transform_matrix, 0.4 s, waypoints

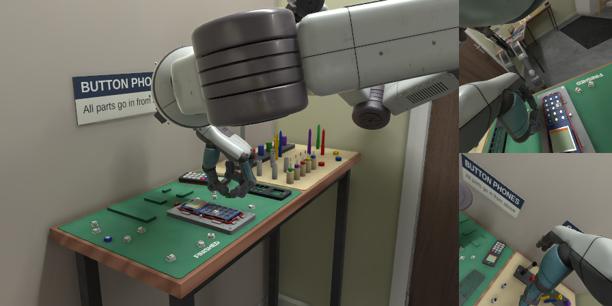R 711 -82 1059, 0 0 -100, 100 0 0, 119, tips 21 -14 152, 30 130 154, 6 130 155. L 644 206 841, 0 -1 -100, 99 13 0, 0, tips 24 -46 133, 28 -70 136, 9 -55 79. Camera 254 901 1146, 47 -84 -25, -87 -49 -1
right matrix: 0.000 1.000 0.000 0.711 1.000 0.000 0.000 -0.082 0.000 0.000 -1.000 1.059; gripper: 0.119; thumb: 0.021 -0.014 0.152; index: 0.030 0.130 0.154; middle: 0.006 0.130 0.155
left matrix: -0.129 0.992 -0.004 0.644 0.992 0.129 -0.006 0.206 -0.006 -0.004 -1.000 0.841; gripper: 0.000; thumb: 0.024 -0.046 0.133; index: 0.028 -0.070 0.136; middle: 0.009 -0.055 0.079

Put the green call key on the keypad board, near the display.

right matrix: 0.000 1.000 -0.001 0.711 1.000 0.000 0.000 -0.082 0.000 -0.001 -1.000 1.058
left matrix: -0.040 0.999 0.002 0.667 0.999 0.040 0.005 0.256 0.005 0.002 -1.000 0.836; gripper: 0.001; thumb: 0.025 -0.052 0.130; index: 0.028 -0.065 0.133
